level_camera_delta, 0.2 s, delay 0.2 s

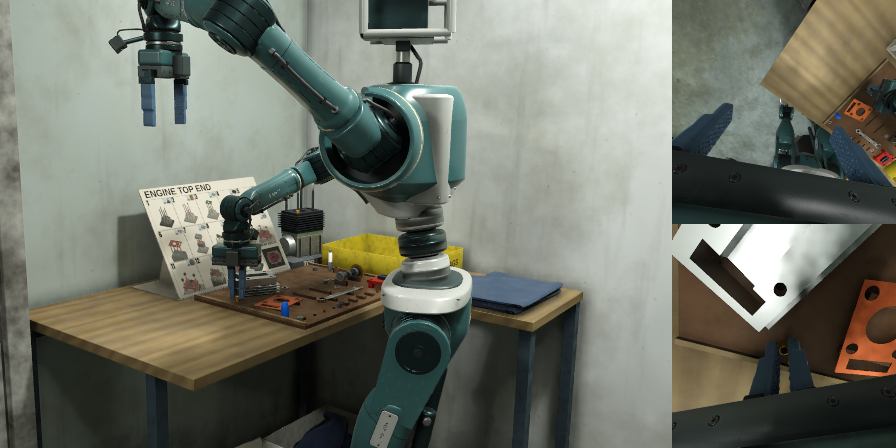R -232 478 1679, 0 100 0, 99 0 -12, 11. L -312 47 1325, 0 100 0, 24 0 97, 110. Base. Camera 1330, 0 18 98, 100 -2 0

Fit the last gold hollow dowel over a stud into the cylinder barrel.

R501455507500501500489 L500500500 B500500500
